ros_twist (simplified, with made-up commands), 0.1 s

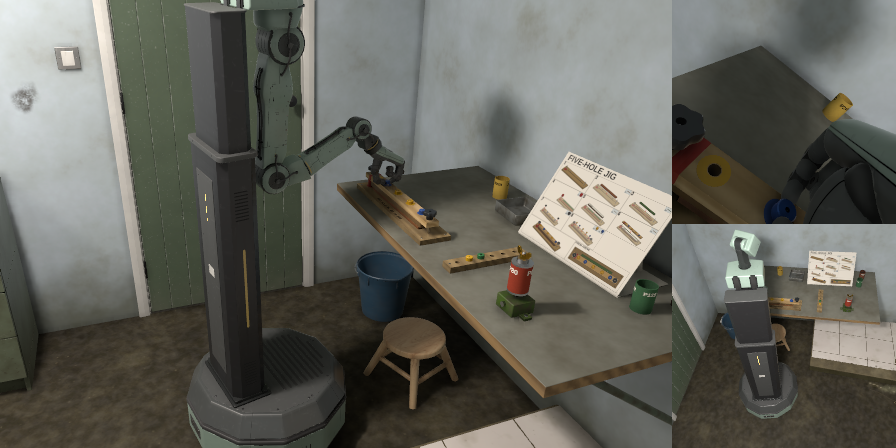R 493 -18 70, 4 -1 -100, 98 -19 4, 6, tips 23 37 128, 24 72 130, 8 54 76, -13 52 67. Base. Camera -721 -1588 854, 48 76 -43, 85 -53 2

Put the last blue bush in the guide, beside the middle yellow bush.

twist: {linear: {x: 0.000, y: 0.000, z: 0.000}, angular: {x: 0.00, y: 0.00, z: 0.00}}
gripper: {position: 0.005}
thumb: {thumb_x: 0.000, thumb_y: -0.040, thumb_z: 0.010}
index: {index_x: 0.000, index_y: 0.030, index_z: 0.010}
middle: {middle_x: 0.000, middle_y: 0.000, middle_z: 0.000}
ring: {ring_x: 0.000, ring_y: 0.000, ring_z: 0.000}
cmd_vel: {linear: {x: 0.000, y: 0.000}, angular: {z: 0.00}}
